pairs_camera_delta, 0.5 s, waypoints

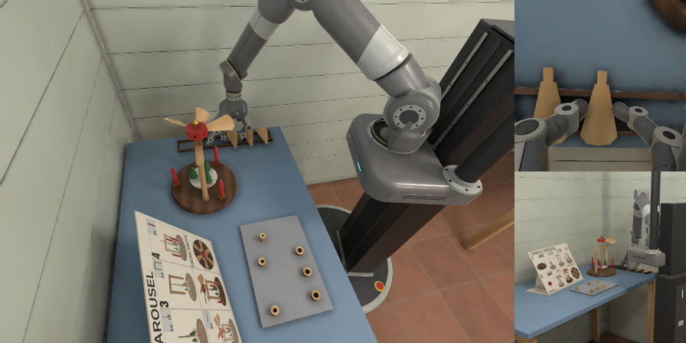R -100 -144 1102, -5 78 63, -97 12 -23, 30, tips 0 -28 176, 30 112 167, 0 26 178, -30 110 168. Base. Camera 774, 6 -65 -76

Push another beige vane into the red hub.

position x=+10 y=-29 z=-41 rotation rx=+0.1 ry=+0.2 rz=+0.0 grip=-15 thumb thumb_x=+0 thumb_y=+5 thumb_z=-1 index index_x=+0 index_y=-7 index_z=+5 middle middle_x=+0 middle_y=-7 middle_z=-2 ring ring_x=+0 ring_y=-9 ring_z=+5 | base forward=+0 left=+0 turn_left=+0.0
